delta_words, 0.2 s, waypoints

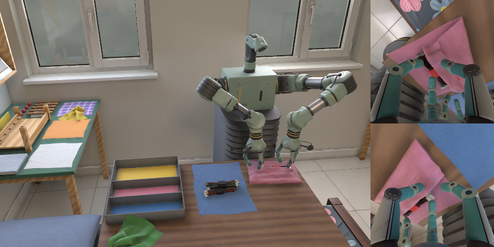R 339 916 1294, 8 100 -5, -26 7 96, 41, tips 0 -29 147, 25 14 147, -25 14 147. L 493 911 1299, -7 100 -1, 0 -1 -100, 41, tips 0 29 146, 25 -14 147, -25 -14 147. Base. Camera 973, -1 47 88, 100 2 0

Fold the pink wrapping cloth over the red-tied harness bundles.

R left 9 down 13 away 7 tipnear 7 cw 6 tipright 1 close 7t500505498i494497498m506497498 L left 1 down 12 away 10 tipright 1 close 9t500495498i493504497m507504497 B500500500
